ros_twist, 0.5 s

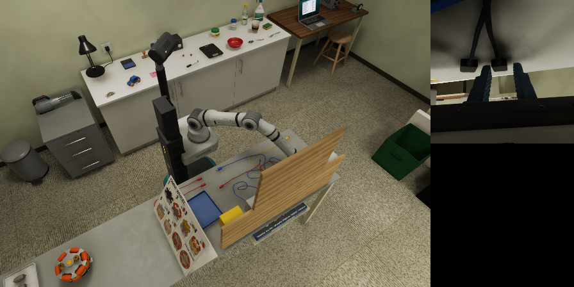R 586 -607 20, 72 -12 -68, 17 99 1, 30. Base. Camera -477 -1094 1481, 33 53 -78, 85 -53 -1

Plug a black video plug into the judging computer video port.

twist: {linear: {x: -0.001, y: 0.001, z: -0.007}, angular: {x: 0.00, y: 0.00, z: 0.00}}
gripper: {position: 0.034}
cmd_vel: {linear: {x: 0.000, y: 0.000}, angular: {z: 0.000}}
